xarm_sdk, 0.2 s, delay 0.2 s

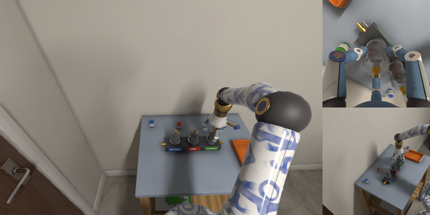R 545 -142 104, 0 0 -100, -33 94 0, 44, tips 0 -30 146, 25 15 146, -26 15 146. Base. Camera 25 148 749, 76 -2 -66, -3 -100 0
arm.set_servo_cartesian([544.7, -142.4, 103.8, 179.8, -0.2, -160.8])
arm.set_gripper_position(261)
arm.move_thumb(0.0, -29.8, 145.8)
arm.move_index(25.2, 15.0, 145.8)
arm.move_middle(-26.1, 15.3, 145.8)
base.move(0.0, 0.0, 0.0)

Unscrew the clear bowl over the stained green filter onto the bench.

arm.set_servo_cartesian([544.8, -142.5, 105.8, 179.4, 0.0, -110.9])
arm.set_gripper_position(172)
arm.move_thumb(0.0, -5.1, 134.7)
arm.move_index(-5.5, -3.2, 127.8)
arm.move_middle(5.9, -3.3, 126.8)
